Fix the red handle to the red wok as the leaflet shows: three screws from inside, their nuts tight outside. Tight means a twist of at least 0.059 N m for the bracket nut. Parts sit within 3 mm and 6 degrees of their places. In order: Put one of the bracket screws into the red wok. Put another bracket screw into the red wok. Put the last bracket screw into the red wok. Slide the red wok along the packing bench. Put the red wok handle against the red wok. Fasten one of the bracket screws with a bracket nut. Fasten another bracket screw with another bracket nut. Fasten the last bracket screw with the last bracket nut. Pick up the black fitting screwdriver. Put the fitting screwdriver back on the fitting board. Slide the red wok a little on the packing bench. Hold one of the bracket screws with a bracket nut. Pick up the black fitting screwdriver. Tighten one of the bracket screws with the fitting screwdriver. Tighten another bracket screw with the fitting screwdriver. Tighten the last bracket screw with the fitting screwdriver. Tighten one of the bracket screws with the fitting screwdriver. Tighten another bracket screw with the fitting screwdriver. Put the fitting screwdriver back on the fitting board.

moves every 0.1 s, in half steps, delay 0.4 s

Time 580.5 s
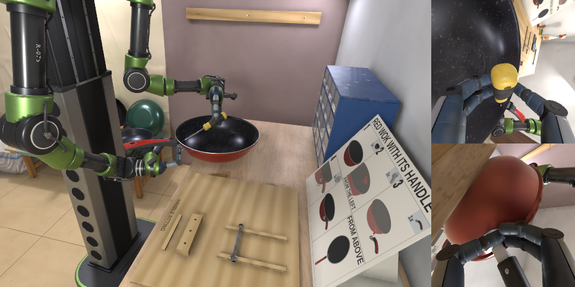C529 R468622469577459549436447555000t500493629i512503628m488509631e389572398 L503604489500553415493416447025t500522645i512479645m488479646e422575524

hold
L497500499505498502500
L497500499510496506500
L497498499513494509500
L497498499513494509500
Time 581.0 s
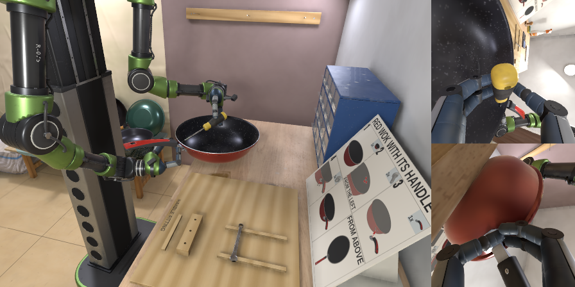C529 R469622469577459549436446555000t500493629i512503628m488509631e389572398 L503604489499543410484411458025t500522645i512479645m488479646e425576525

L497498499510496506500
L500498500
L504498503
L504496505
Rt500503499i500500501m500492495 L504496505
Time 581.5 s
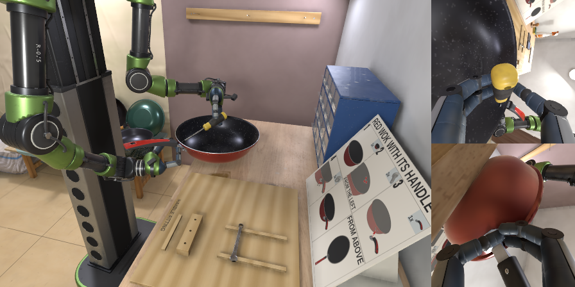C529 R469622469577459549436447555000t500493629i512503628m488509631e389572398 L503604489500548412489413452025t500522645i512479645m488479646e423575525

Rt500501500i500501501m500493496
Lt500473487
Rt500502499i500501500
hold
hold
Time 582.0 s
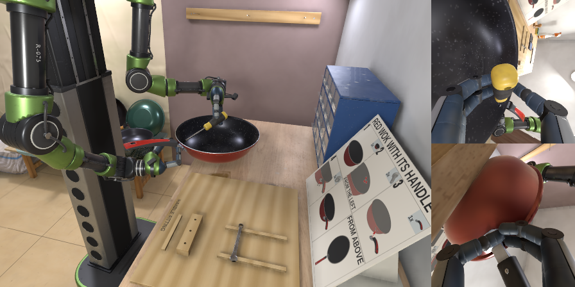C529 R469622469577459549436447555000t500493629i512503629m488508631e389572398 L503604490500550413490414450025t500522645i512479645m488479646e423575525

R500500500504498503500
R498500501504496505500
R498500501507494505500
R497500499507496505500
R497500499506496504500
hold
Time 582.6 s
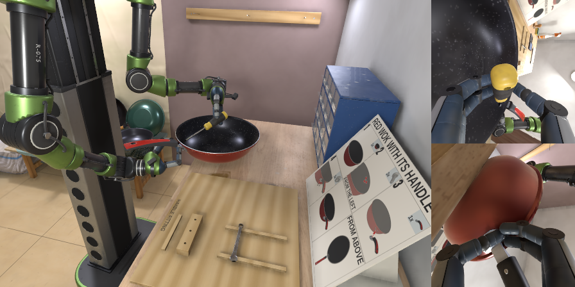C529 R469622469577459549436446555000t500492630i512504629m488508631e389572398 L504604490500550413490414450025t500521644i512479645m488479646e424575525

Rt500503498m500495497
hold
hold
R498500501504498503500
R498498501506498504500
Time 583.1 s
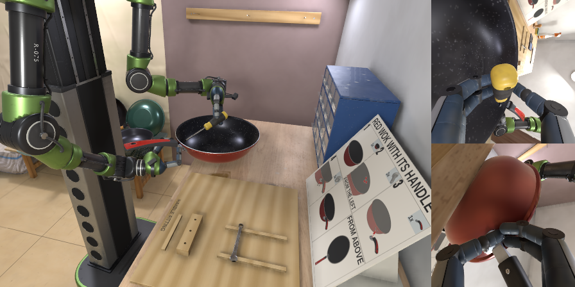C529 R469622469577460550437442551000t500492630i512504629m488508631e388572397 L504604490500550413490414450025t500521644i512479645m488479646e424575525

R498498501509496505500
R498498501509496505500
hold
R498500501504498503500
hold
hold
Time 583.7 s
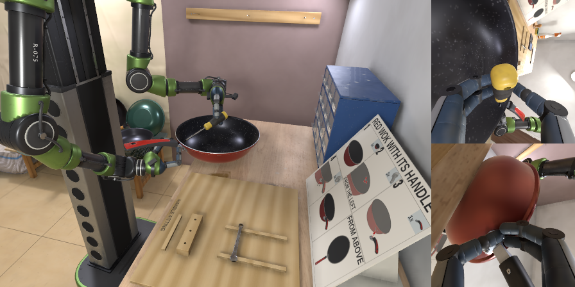C529 R469621469577460549437439548000t500492630i512504629m488508631e388571397 L504604490500550413490414450025t500521644i512479645m488479646e424575525

hold
hold
hold
R499500498
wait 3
R499500498503498501500
R497500499506496504500
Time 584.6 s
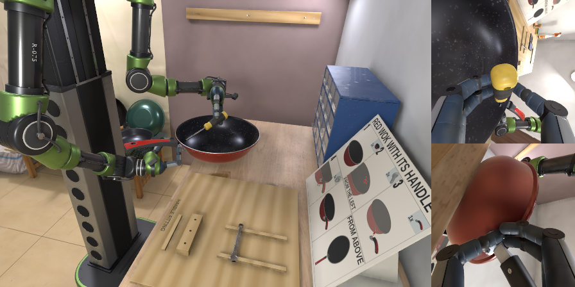C529 R468621469577460549437437546000t500492630i512504629m488508631e387571396 L504604490500550414490414450025t500521644i512479645m488479646e424575525

R497500499509496505500
R497500499510496506500t500504497m500495498
Rm500497499
Rt500503498i500499499m500498499
Rm500497499
Rt500504498i500498499
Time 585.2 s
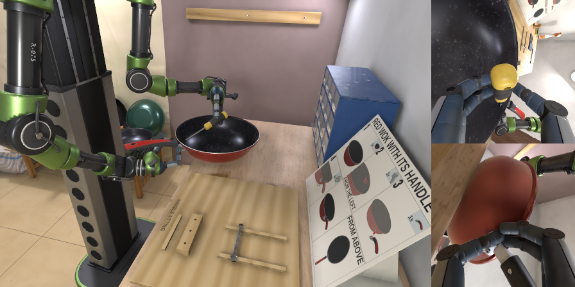C529 R468621469577459550438435544000t500493629i512504629m488507631e386571396 L503604490500550413490414450025t500521644i512479645m488479646e424575525

Ri500497499m500496498
Rt500504498
R500500500497500499500t500503498i500498499m500497498
R499500498496502497500t500498500i500502500m500501499
R498502496490504494500t500493501i500506501m500505500
R498502496484508490500t500492502i500507502m500507501
R500502496481510487500
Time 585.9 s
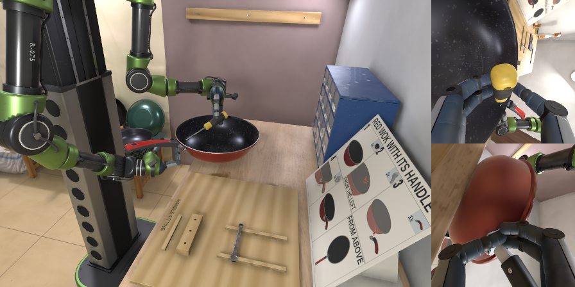C529 R468621469577459549439432540000t500496627i512504629m488505630e386571396 L503604490500550413490414450025t500521644i512479645m488479646e424575525

R501502497478512486500
R501500497481510487500
Ri500501500
hold
R498500501
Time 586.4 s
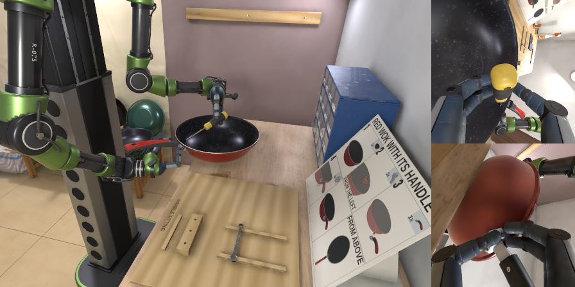C529 R468622468577460550437440549005t500488629i512510631m488511630e387571396 L504604490500550414490414450025t500521644i512479645m488479646e424575525

hold
hold
R490504494t500499500 L500498504513492509500
R484512490 L503496505526484516500
R485530492497498508500 L503494507536478525500
R490552498496494520500 L504492503539476526500
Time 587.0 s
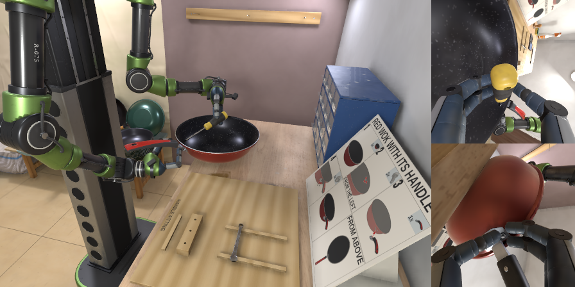C529 R468622468577460550436446555007t500488629i512511631m488512630e388572398 L504604490500550414490414450025t500521644i512479645m488479646e424575525

R495584507495488536500 L504492500540476527500
R497612512496484551500 L506494495540478527500
R497626521502480564500 L507494492540478527500
R497628526510480571500 L510496489542478527500
R499614529520482570500 L509496487543478528500
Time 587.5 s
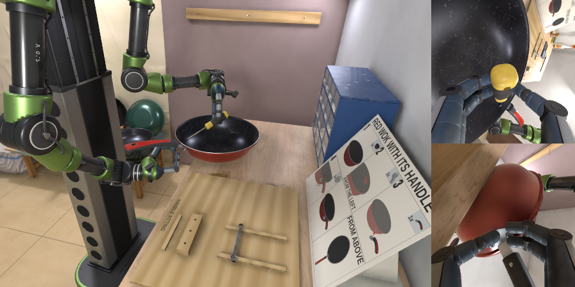C529 R466628467578465552438443554008t500487629i512512631m488512630e389572397 L504604491501566425508425434025t500521644i512479645m488479646e419574524

R500594529527486569500 L508496485543480528500
R505572529533488564500 L510496484542480527500
R507552523538490560500 L510496484542480527500
R509534514541492553500 L510498484542480527500
R509522505543494548500 L510498484542480527500
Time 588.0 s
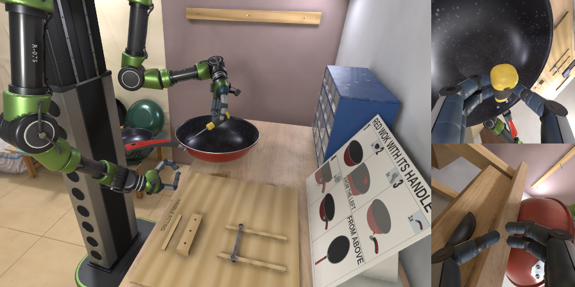C529 R466651471580493560459421546008t500487629i512512631m488512630e386572401 L506604489496583445529448419025t500521644i512479645m488479646e417574528

R505512493545498543500 L508500485543480528500
R502504481546500540500 L508500485543480528500
R495494471551504537500 L506502486543480528500
R492484464557508535500 L507502488543480528500
R486472462561512530500 L507502488543482528500
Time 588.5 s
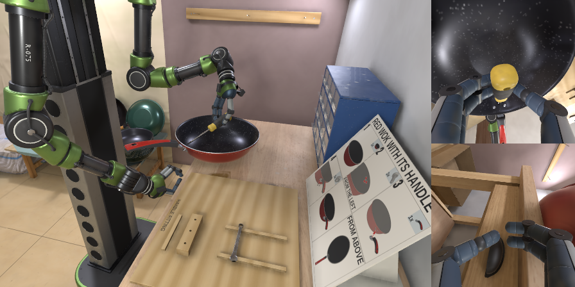C529 R468662475575509566496401517008t500487629i512512631m488512630e380573410 L508604487483595473549485414025t500521644i512479645m488479646e425576532

R483460459566514526500 L507500488542482527500
R481446460570516522500 L506500490529486519500
R483432459572514516500
R488416461572512507500 L499498498506498504500
R494402461571506499500
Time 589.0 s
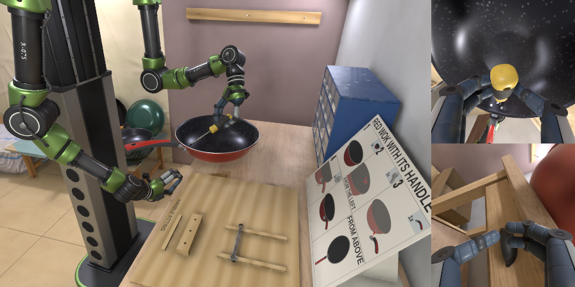C529 R467660469577503564521405479008t500487629i512512631m488512630e376573422 L509605484465594499560521422025t500521644i512479645m488479646e441577530

R503390461564500489500
R512388461554494483500
R517402467540490481500
R518420473527490483500
R519446489516492488500
